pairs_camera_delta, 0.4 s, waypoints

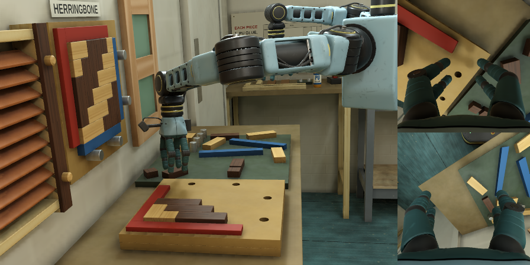R 289 -213 1659, 7 97 24, -64 23 -73, 112, tips 19 -66 131, 19 66 131, -19 66 131, -19 -66 131. L -64 90 1206, 4 99 11, -29 -10 95, 46, tips 18 31 131, 19 -31 131, -19 -31 131, -19 31 131. Base. Camera 462, -7 -97 -24

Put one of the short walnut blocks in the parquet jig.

R: position x=+0 y=+0 z=+1 rotation rx=-0.1 ry=+0.0 rz=+0.1 | L: position x=-14 y=-24 z=+118 rotation rx=+6.2 ry=-21.2 rz=-5.0 grip=+1 index index_x=+0 index_y=+0 index_z=+0 middle middle_x=+0 middle_y=+0 middle_z=+0 ring ring_x=+0 ring_y=+0 ring_z=+0 | base forward=+0 left=+0 turn_left=+0.0
